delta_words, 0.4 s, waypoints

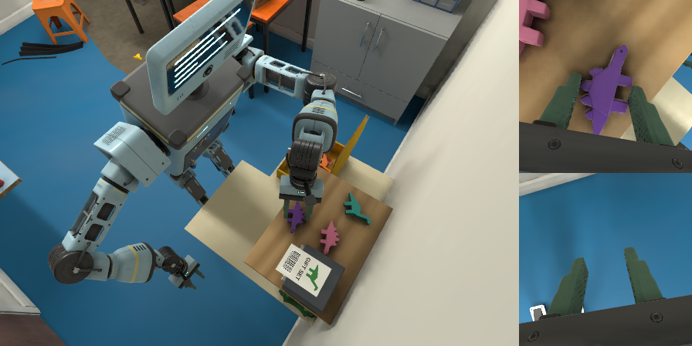R -294 1254 163, 35 90 -25, -60 1 -80, 40. L 80 803 284, -6 91 -41, -99 -1 13, 51. Base. Camera 1936, -3 89 46, 100 3 0

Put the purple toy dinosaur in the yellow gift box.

L up 18 away 4 close 17 B500500500
